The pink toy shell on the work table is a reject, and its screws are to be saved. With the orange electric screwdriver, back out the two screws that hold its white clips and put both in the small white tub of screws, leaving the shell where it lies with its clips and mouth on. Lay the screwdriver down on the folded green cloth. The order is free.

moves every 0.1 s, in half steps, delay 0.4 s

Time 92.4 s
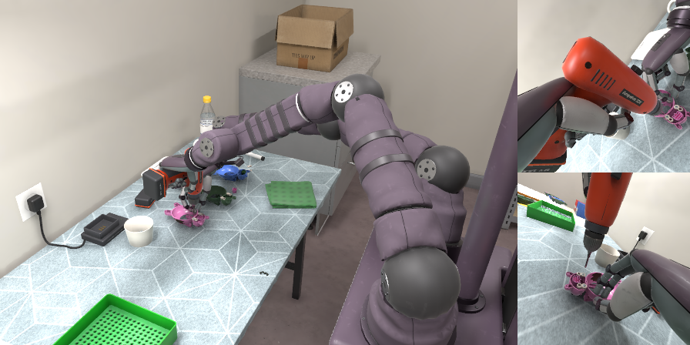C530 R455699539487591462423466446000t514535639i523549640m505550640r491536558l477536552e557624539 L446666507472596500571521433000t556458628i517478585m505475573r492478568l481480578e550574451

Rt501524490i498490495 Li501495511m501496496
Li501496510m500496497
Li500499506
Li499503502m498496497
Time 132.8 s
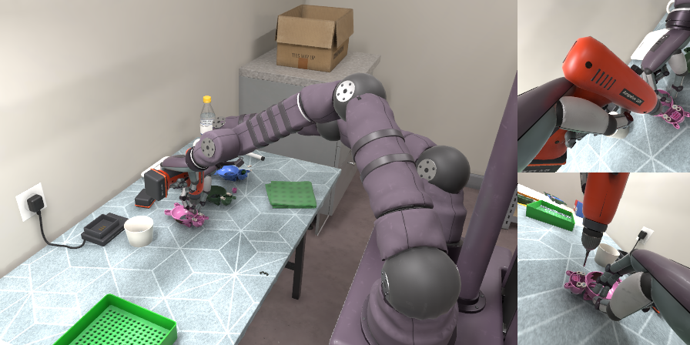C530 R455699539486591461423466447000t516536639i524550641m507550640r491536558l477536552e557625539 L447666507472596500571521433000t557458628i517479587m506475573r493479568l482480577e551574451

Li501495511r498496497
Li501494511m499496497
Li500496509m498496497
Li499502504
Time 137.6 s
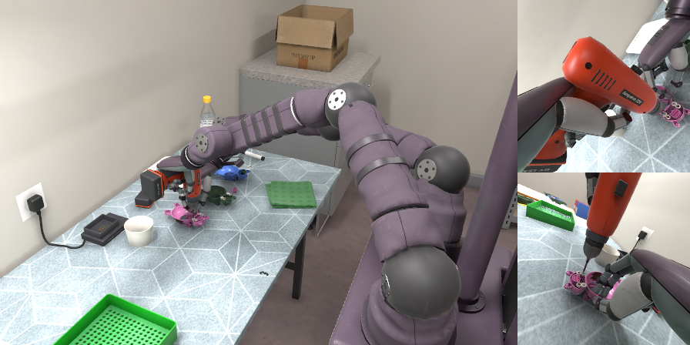C530 R455699539486591461423466447000t516535639i524550641m506550640r491536558l477536552e557625539 L445669509477597493572512432000t556457629i517478604m505475573r492478568l481480578e548579453

Li500504490m502497496r501497496
Li500504490
Li500504489r500497496
Li499504489r499497496
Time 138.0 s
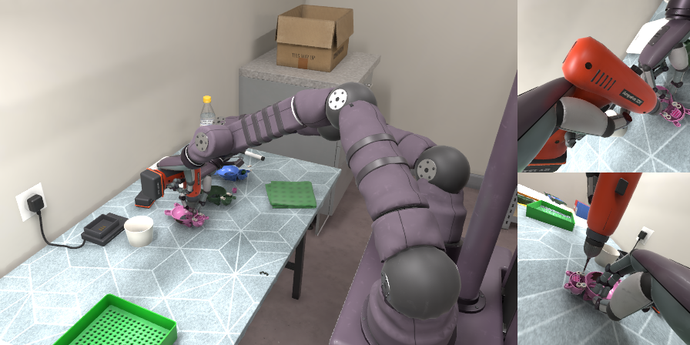C530 R455699539486591461423466447000t516535639i524550641m506550640r491536558l477536552e557624539 L445668509476597492572512432000t556457629i517478604m505475573r492478568l481480578e548579453

Li499504488m498496497r498497497
Lt516490489i499503489m497496498r497497497
hold
hold
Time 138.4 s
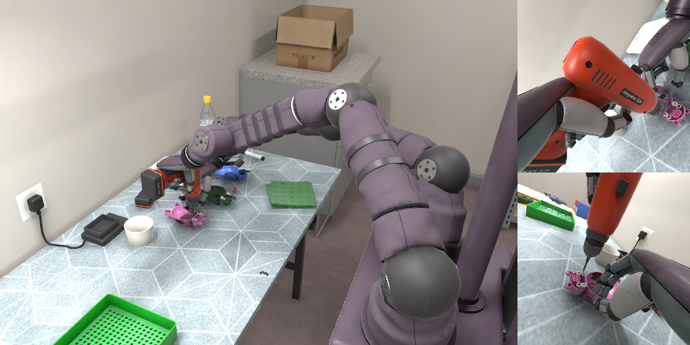C530 R455699539486591461423466447000t516535639i524549641m506550640r491536558l477536552e557624539 L445668509476597492572512432000t557458629i518480594m507476573r493479568l482480577e548579453

hold
hold
hold
hold
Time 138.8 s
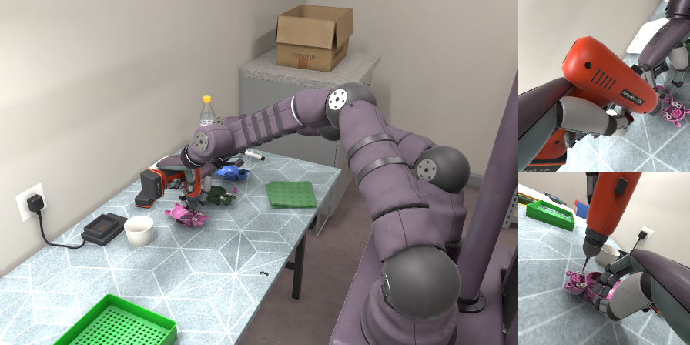C530 R455699539486591461423466447000t516535639i524549641m506550640r491536558l477536552e557624539 L445668509476597492572512432000t557458628i517481585m505476573r492479568l481480577e548579453

hold
hold
Rt500523491m499489495
hold
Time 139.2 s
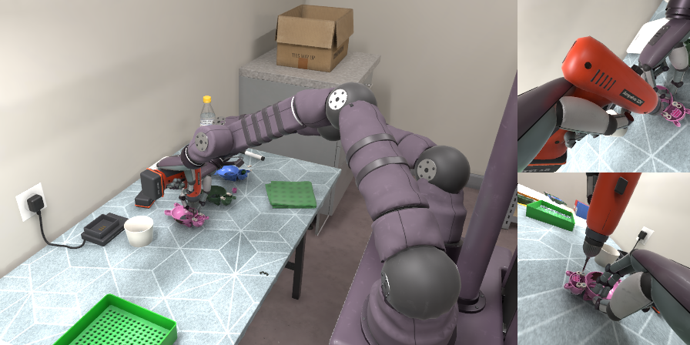C530 R455699539486591461423466447000t516535639i524549641m506550640r491536558l477536552e557624539 L445668509476597492572512432000t557458628i517481585m505476573r492479568l481480577e548579453

hold
R504506497
hold
hold
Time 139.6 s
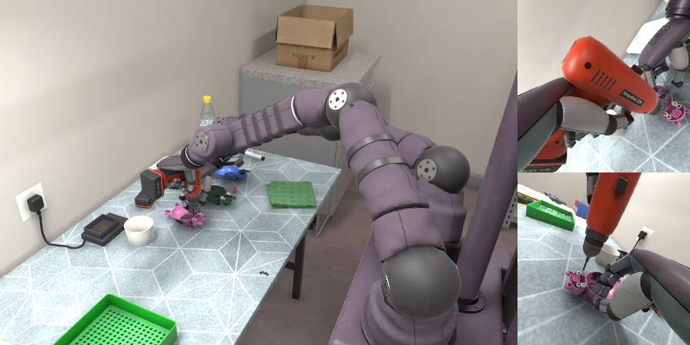C530 R455699539486591461423466447000t516535639i524549641m506550640r491536558l477536552e557624539 L445668509476597492572512432000t557458628i517481585m505476573r492479568l481480577e548579453

hold
hold
hold
hold
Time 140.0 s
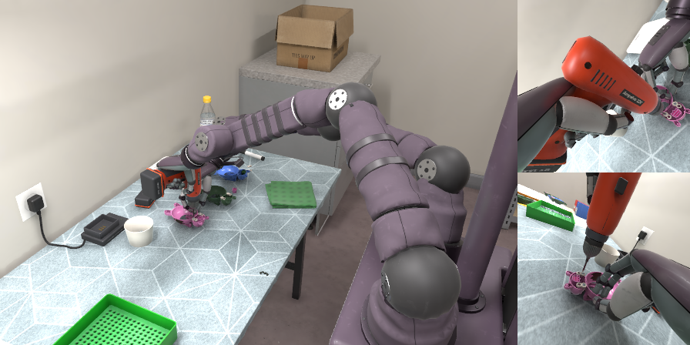C530 R455699539486591461423466447000t515535639i524549641m506550640r491536558l477536552e557624539 L445668509476597492572512432000t557458628i517481585m505476573r492479568l481480577e548579453

hold
hold
hold
hold
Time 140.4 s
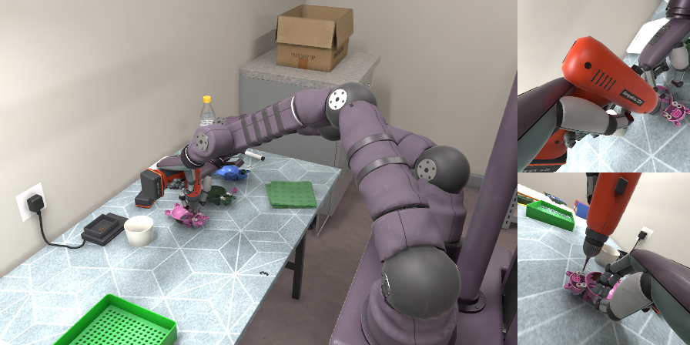C530 R455699539486591461423466447000t515535639i524549641m506550640r491536558l477536552e557624539 L445668509476597492572512432000t557458628i517481585m505476573r492479568l481480577e548579453

hold
L500494498
Rt500523491i496487494
L500496500
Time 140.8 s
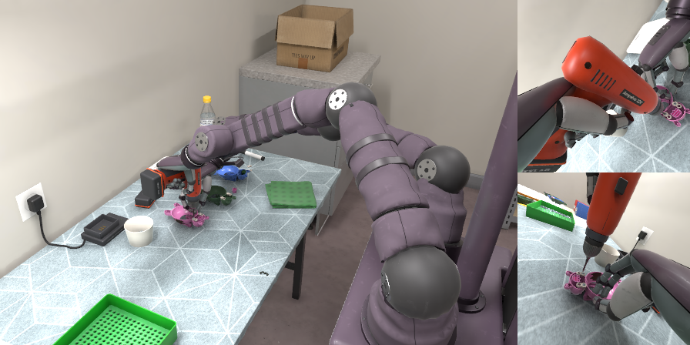C530 R455699539486591461423466447000t515535639i524549641m506550640r491536558l477536552e557624539 L445668509476597492572512432000t557458628i517481585m505476573r492479568l481480577e548579453

hold
hold
hold
hold
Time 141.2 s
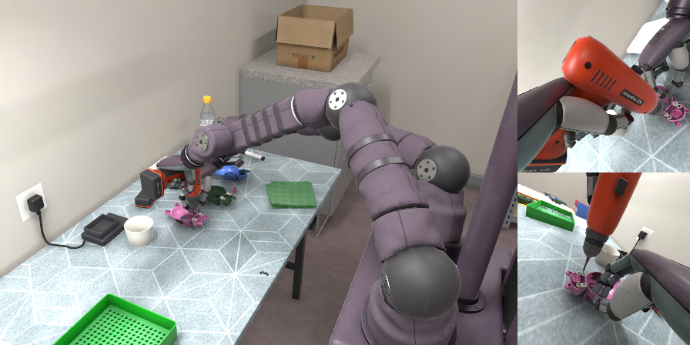C530 R455699539486591461423466447000t515535639i524549641m506551640r491536558l477536552e557624539 L445668509476597492572512432000t557458628i517481585m505476573r492479568l481480577e548579453

hold
hold
hold
hold
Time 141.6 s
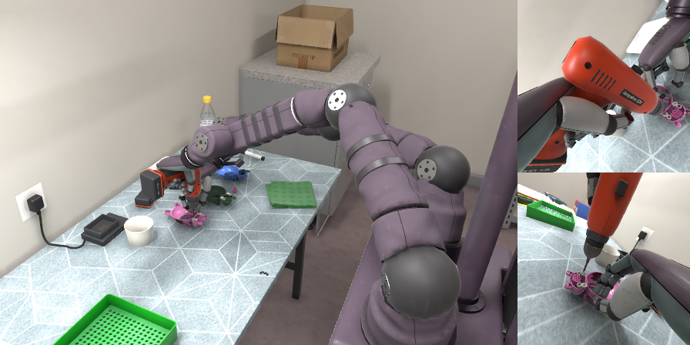C530 R455699538486591461423466447000t515536639i523549641m505551640r491536558l477536552e557624539 L445669509476597492572512432000t557458628i517481585m505476573r492479568l481480577e548580453

hold
hold
hold
hold
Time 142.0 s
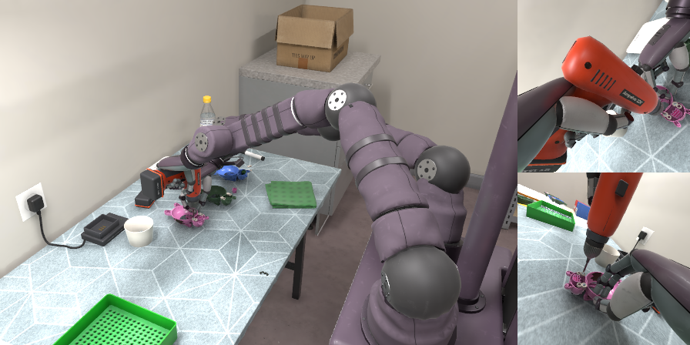C530 R455699538486591461423466447000t515536639i523549641m505551640r491536558l477536552e557624539 L445669509476597492572512432000t557458628i517481585m505476573r492479568l481480577e548580453

hold
hold
hold
hold
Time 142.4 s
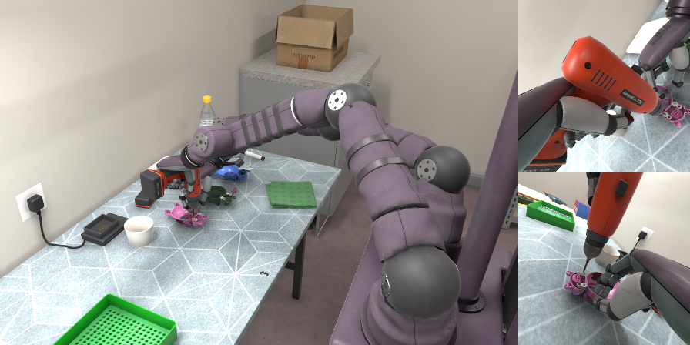C530 R455699538486591461423466447000t515536639i523549641m505551640r491536558l477536552e557624539 L445669509476597492572512432000t557458628i517481585m505476573r492479568l481480577e548580453

hold
L500496498
L499498496
L499500496
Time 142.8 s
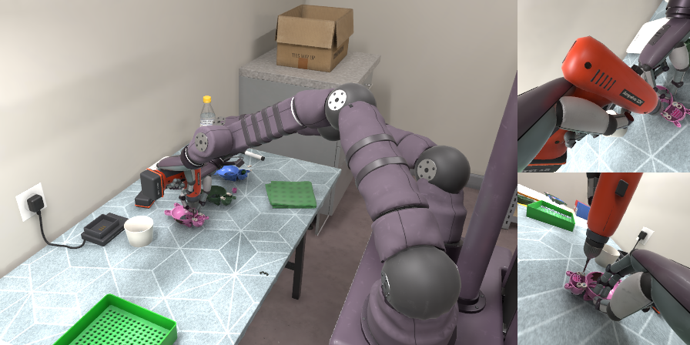C530 R455699538486591461423466447000t515536639i523549641m505551640r491536558l477536552e557624539 L445669509476597492572512432000t557458628i517481585m505476573r492479568l481480577e548580453

L501500496
L501500496
L501496496
Rt499523491i497487493m500488494 L501492496
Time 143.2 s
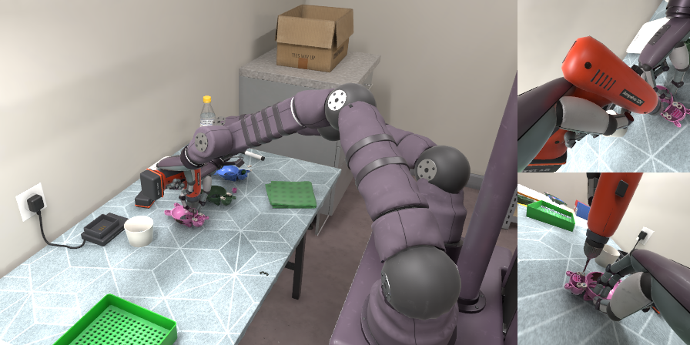C530 R455699538486591461423466447000t515536639i523549641m505551640r491536558l477536552e557624539 L444669509476597492572512432000t557458628i517481585m505476573r492479568l481480577e548580454

L502490498
L502490498
L502490500
hold
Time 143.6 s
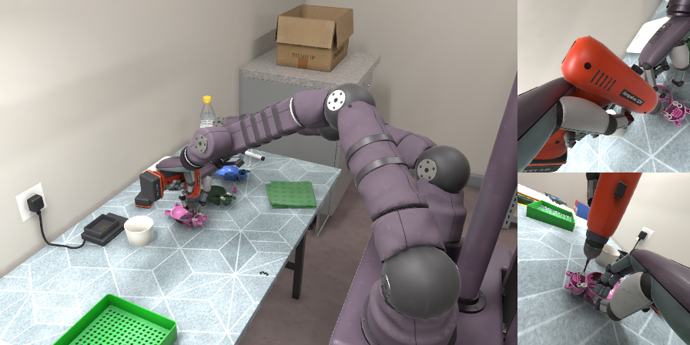C530 R455699538486591461423466447000t515536639i523549641m505551640r491536558l477536552e557624539 L444669509476597493572513432000t558458628i517482584m505476573r492479568l481480578e547580453

L502488500
L502488500
L502486500
L502484500
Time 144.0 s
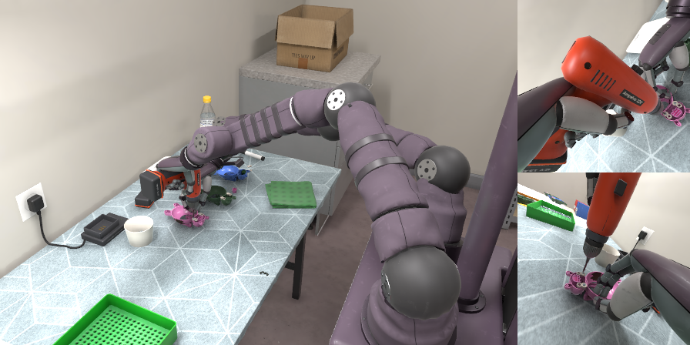C530 R455699539486591461423466447000t515536639i523549640m506550640r491536558l477536552e557624539 L444669509477597493572512432000t558458628i517482584m505476573r492479568l481480578e547579453

L502482498
L502480498
L500480498
L500478498
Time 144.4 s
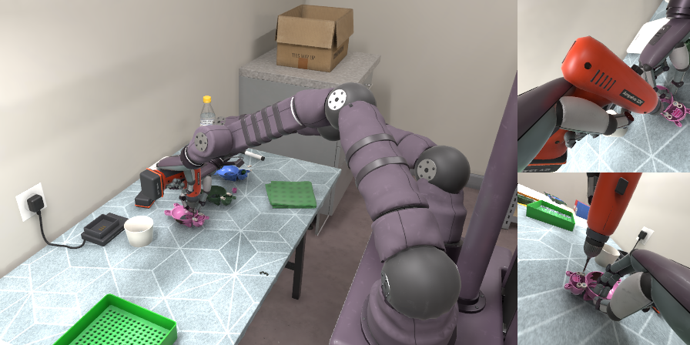C530 R455699539486591462423466447000t515536639i523549640m506550640r491536558l477536552e557624539 L444668509476597492572512432000t557458628i517482584m505476573r492479568l481480578e548580453

hold
hold
L502490498
hold
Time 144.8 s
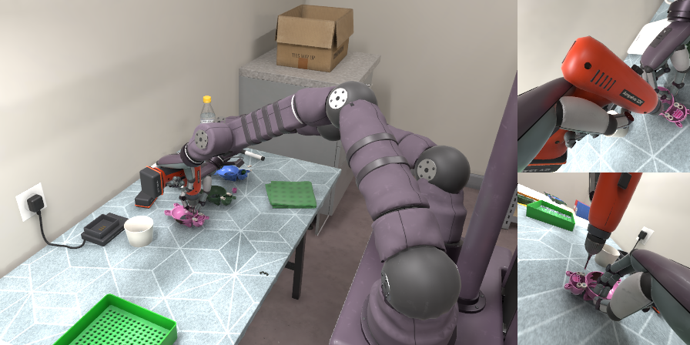C530 R455699539486591462423466447000t515536639i523549640m506550640r491536558l477536552e557624539 L445667509476597492572512432000t557458628i517482584m505476573r492479568l481480578e548579453

hold
hold
hold
hold
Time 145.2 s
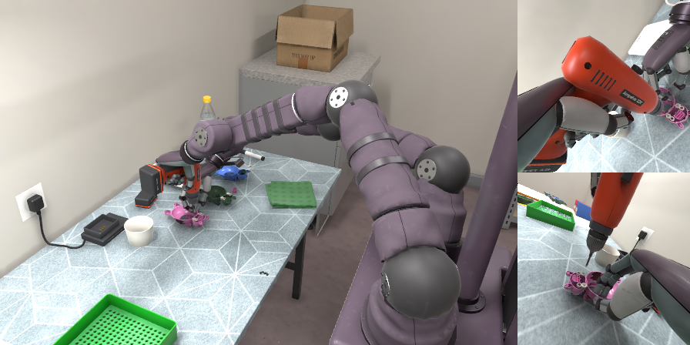C530 R455699539486591462423466447000t515536639i523549640m506550640r491536558l477536552e557624539 L444665509476597492572512432000t557458628i517482584m505476573r492479568l481480578e548578453

hold
hold
hold
hold
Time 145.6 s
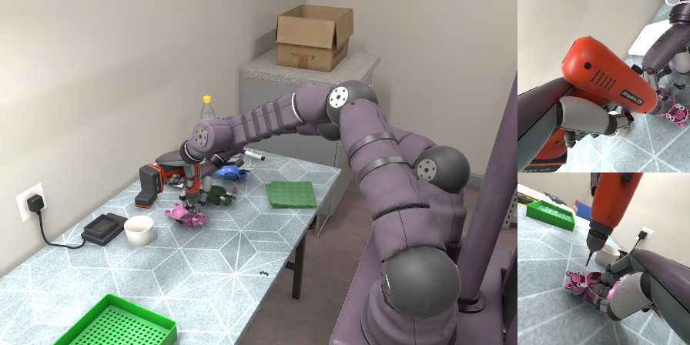C530 R455699539486591462423466447000t515536639i523549640m506550640r491536558l477536552e557624539 L444665509476597492572512432000t557458628i517482584m505476573r492479568l481480578e548578452

hold
hold
hold
hold
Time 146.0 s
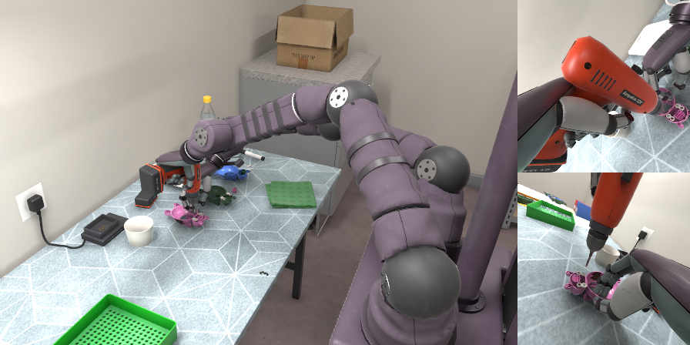C530 R455699539486591462423466447000t515536639i523549640m506550640r491536558l477536552e557624539 L444665509476597492572512432000t557458628i517482584m505476573r492479568l481480578e548578452

hold
hold
hold
hold
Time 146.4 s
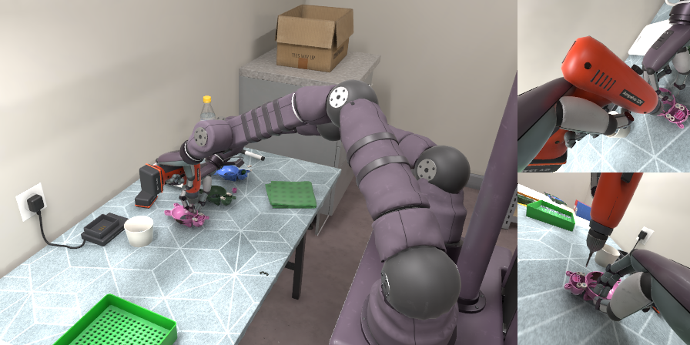C530 R455699539486591462423466447000t515536639i523549640m506550640r491536558l477536552e557624539 L444665509476597492572512432000t557458628i517482584m505476573r492479568l481480578e548578453

hold
hold
hold
Ri498488494
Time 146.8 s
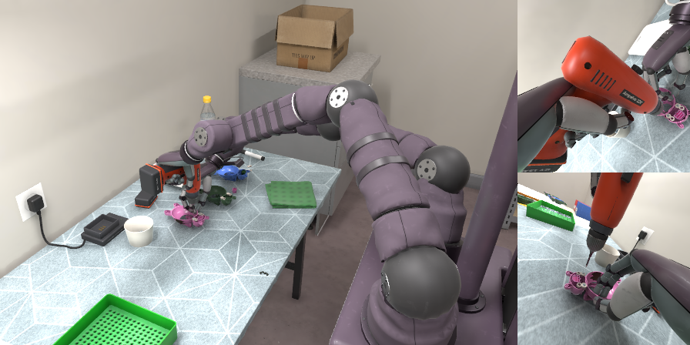C530 R455699539486591462423466447000t515536639i523549640m506550640r491536558l477536552e557624539 L444665509476597492572512432000t557458628i517482584m505476573r492479568l481480578e548578453

hold
hold
hold
hold
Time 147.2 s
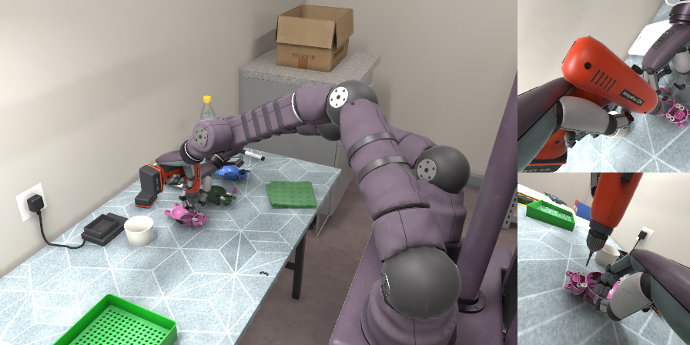C530 R455699539486591462423466447000t515536639i523549640m506550640r491536558l477536552e557624539 L444665509476597492572512432000t557458628i517482584m505476573r492479568l481480578e548578453

hold
Rt500523491i497489495m499487493
hold
hold
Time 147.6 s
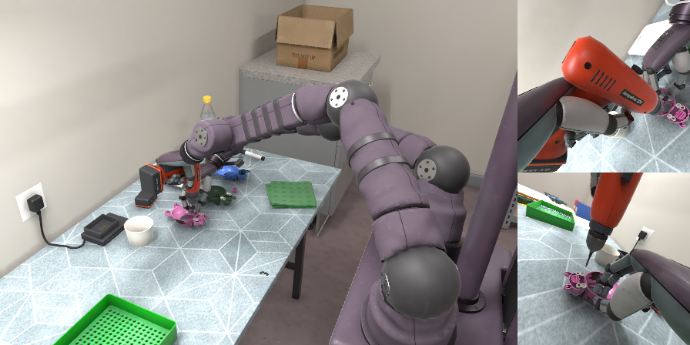C530 R455699539486591462423466447000t515535639i524549640m506551640r491536558l477536552e557624539 L444665509476597492572512432000t557458628i517482584m505476573r492479568l481480578e548578453

hold
hold
hold
hold
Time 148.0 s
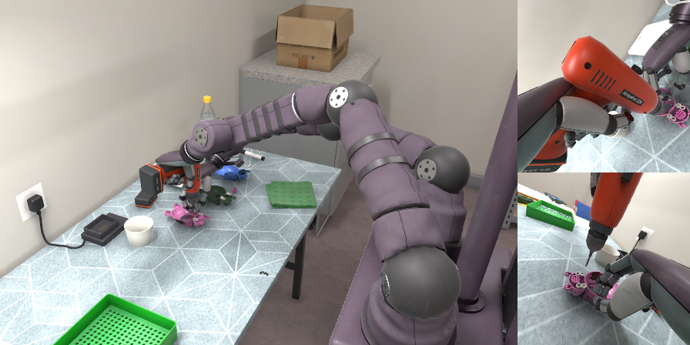C530 R455699539486591462423466447000t515536639i524549640m507551640r491536558l477536552e557624539 L444665509476597492572512432000t557458628i517482584m505476573r492479568l481480578e548578453

hold
Lt514490490i500500506m501496497r500496497
Li500498509r501496497
Li501496511m501496497r501496497
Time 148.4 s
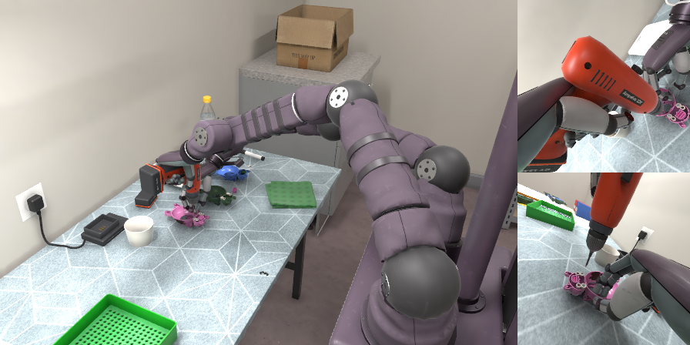C530 R455699539486591462423466447000t515536639i524549640m507551640r491536558l477536552e557624539 L444665509476597492572512432000t557458628i517482584m505476573r492479568l481480578e548578453

Lt515491490i501495511
Lt515492490i501497509m499496497
Li500501505m498496497r499496497
Li499504501r498497497
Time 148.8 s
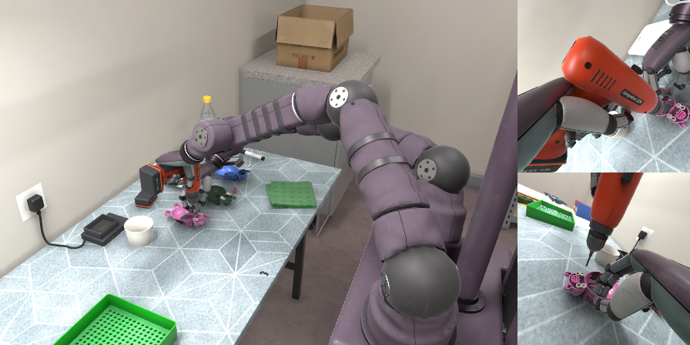C530 R455699539486591462423466447000t515536639i524549640m507551640r491536558l477536552e557624539 L444665509476597492572512432000t557457628i517481591m506476573r493479568l481480578e548578453

hold
hold
L504498497
L506504497
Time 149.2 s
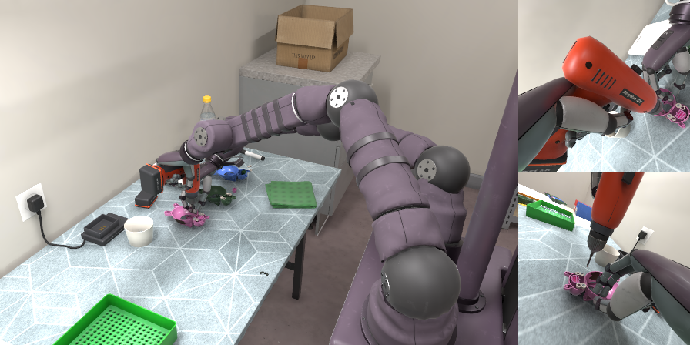C530 R455699539486591462423466447000t515536639i524549640m507551640r491536558l477536552e557624539 L444665509476597492572512432000t557457628i518477602m506475573r493479568l481480578e548578453

L508510497
L508512497
hold
hold
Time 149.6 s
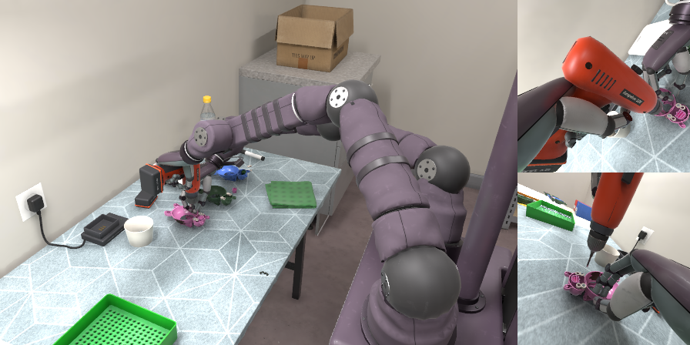C530 R455699539486591462423466447000t515536639i524549640m507551640r491536558l477536552e557624539 L444665509476597492572512432000t557457629i517480602m505475573r492479568l481480578e548578453

hold
Rt501523491m499486493
hold
L502494498
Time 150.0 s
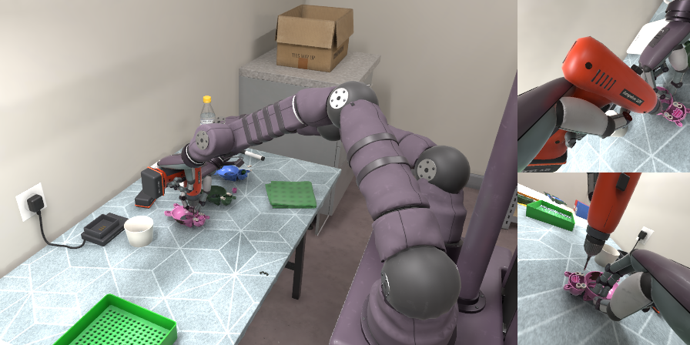C530 R455699539486591462423466447000t515536639i524549640m507551640r491536558l477536552e557624539 L445668509476597492572512432000t557457629i517480602m505475573r492479568l481480578e548579453

Li500498496m500496496
Li500501493r500497496
Li500501495
Li500502498
Li500501500r499497496
Lt516491489m499496496r498497496
Lt517490488r498497497
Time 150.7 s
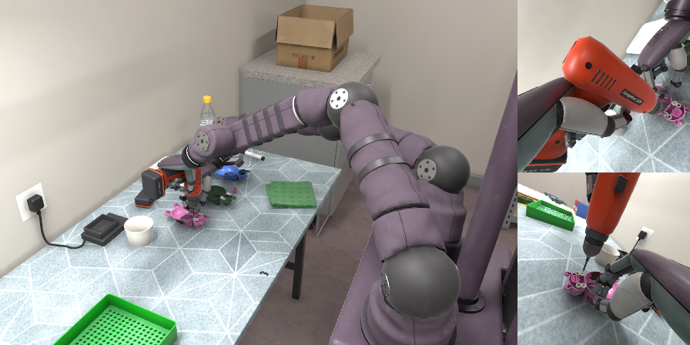C530 R455699539486591462423466447000t515536639i524549640m507550640r491536558l477536552e557624539 L445668509476597492572512432000t557457629i517479598m506475573r492479568l481480578e549579453

hold
hold
hold
Lt514491490i500500494m500496497r500496497
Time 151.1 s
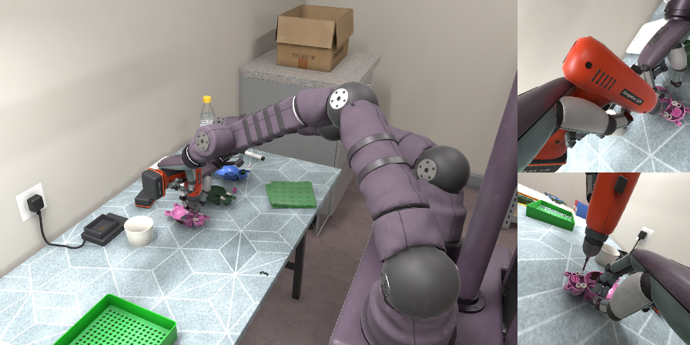C530 R455699539486591462423466447000t515536639i524549640m507550640r491536558l477536552e557624539 L445668509476597492572512432000t557457628i517481598m506476573r492479568l481480578e549579453

Lt515491490i500501493
Li500501495m499496497
hold
Li500501499m498496497r499497496
hold
Rt502523491m498486492 Li500501500r498497496
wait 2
Li499500493m501496496r500496497
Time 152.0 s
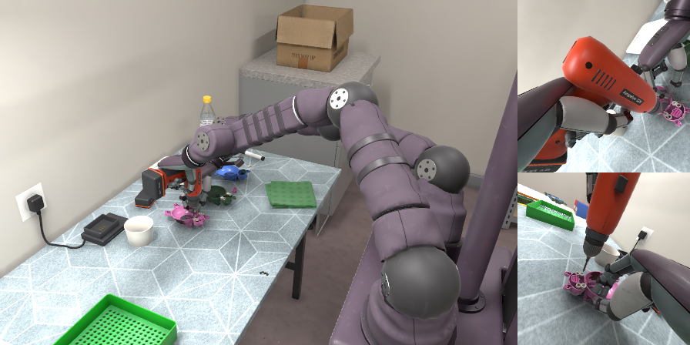C530 R455699539486591462423466447000t515535639i524549640m507550640r491536558l477536552e557624539 L445668509476597492572512432000t557457628i518480594m505475573r492479568l481480578e549579453

hold
Li500500495
Li500501499
hold
Lm498496496r499497496
Lr498497496
hold
hold
Li500500494m500496497r500496497
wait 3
Li500501498
Lr499497496
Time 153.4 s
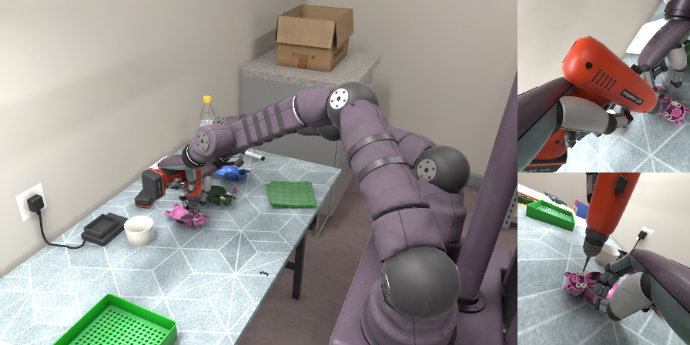C530 R455699539486591462423466447000t515535639i524549640m507550640r491536558l477536552e557624539 L445668509476597492572512432000t557457628i518479590m506475573r492479568l481480578e549579453

hold
hold
hold
hold
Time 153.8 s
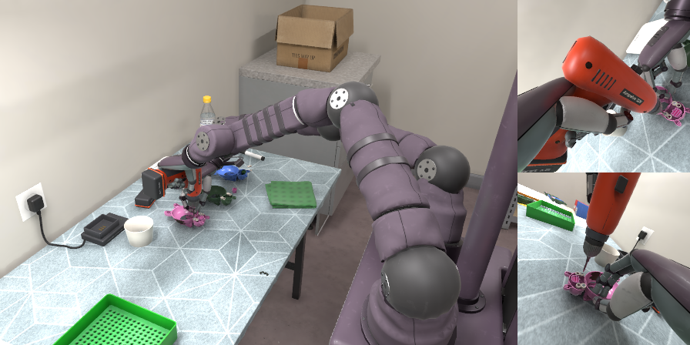C530 R455699539486591462423466447000t515535639i524549640m507550640r491536558l477536552e557624539 L445668509476597492572512432000t557457628i518478587m506475573r493479568l481480578e549579453

hold
hold
Li500499494
hold
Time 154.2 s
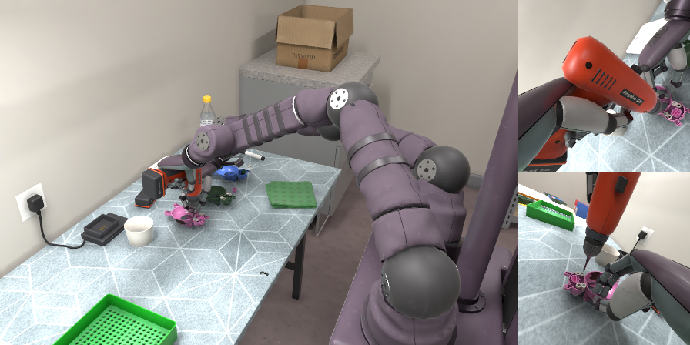C530 R455699539486591462423466447000t515535639i524549640m507550640r491536558l477536552e557624539 L445668509476597492572512432000t557457628i518478587m506475573r493479568l481480578e549579453

Lm499496496r498496497
Li499501498
Lm498496496
hold
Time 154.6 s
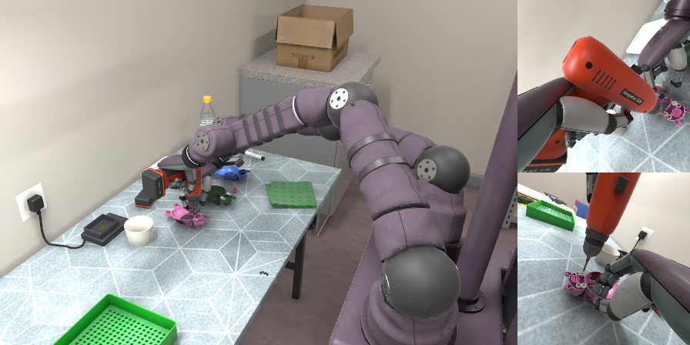C530 R455699539486591462423466447000t515535639i524549640m507550640r491536558l477536552e557624539 L445668509476597492572512432000t557457628i518478586m506475573r493479568l481480578e549579453

Li500501498
hold
hold
hold
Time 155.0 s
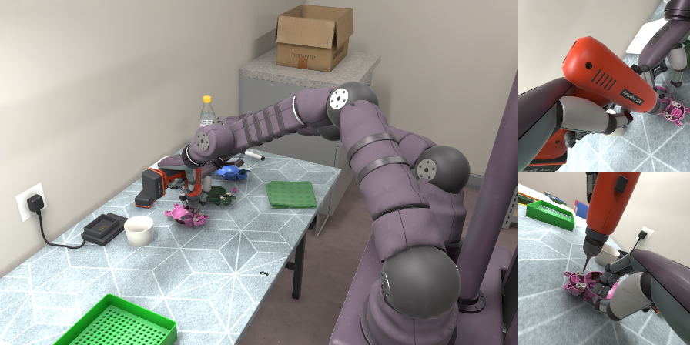C530 R455699539486591462423466447000t515535639i524549640m507550640r491536558l477536552e557624539 L445668509476597492572512432000t557457628i518477584m506475573r492479568l481480578e549579453

hold
hold
hold
hold
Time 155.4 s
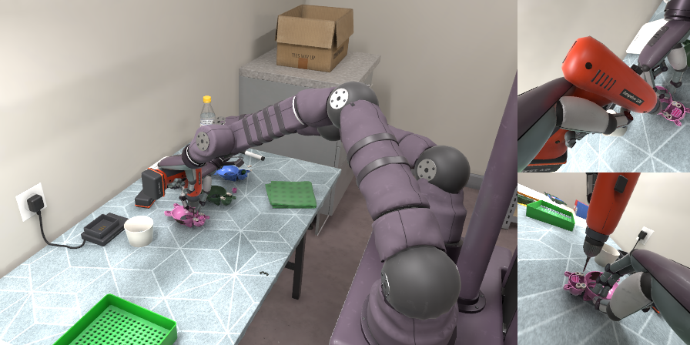C530 R455699539486591462423466447000t515535639i524549640m507550640r491536558l477536552e557624539 L445668509476597492572512432000t557457628i518477584m505475573r492479568l481480578e549579453

hold
hold
hold
hold
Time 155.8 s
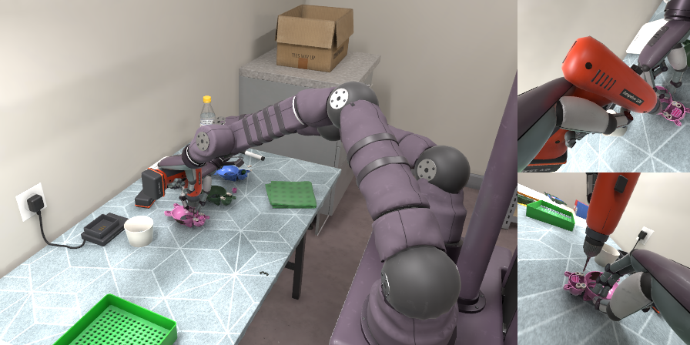C530 R455699539486591462423466447000t515535639i524549640m507550640r491536558l477536552e557624539 L445668509476597492572512432000t557457628i518477584m505475573r492479568l481480578e549579453

hold
hold
hold
hold
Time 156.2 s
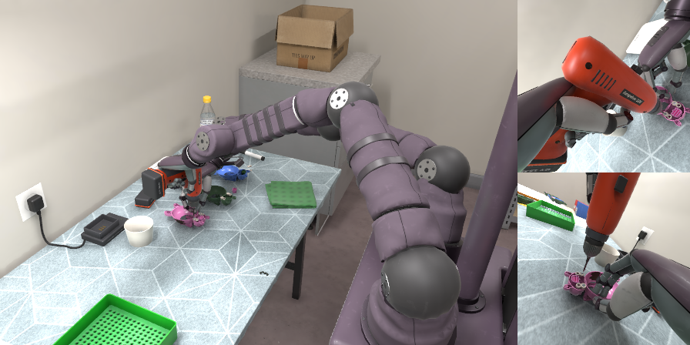C530 R455699539486591462423466447000t515535639i524549640m507550640r491536558l477536552e557624539 L445668509476597492572512432000t557457628i518477584m505475573r492479568l481480578e549579453

hold
hold
hold
hold
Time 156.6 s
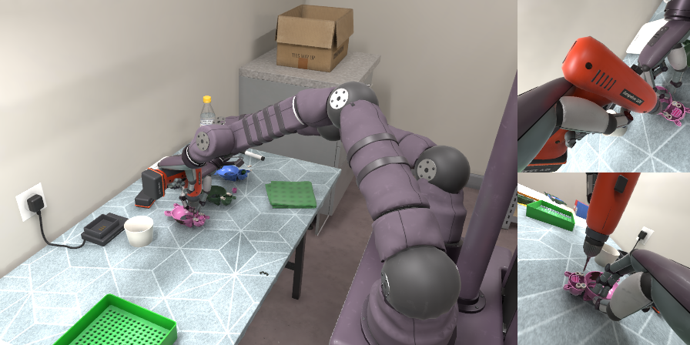C530 R455699539486591462423466447000t515535639i524549640m507550640r491536558l477536552e557624539 L445668509476597492572512432000t557457628i518477584m505475573r492479568l481480578e549579453

hold
Rt503524491
hold
hold
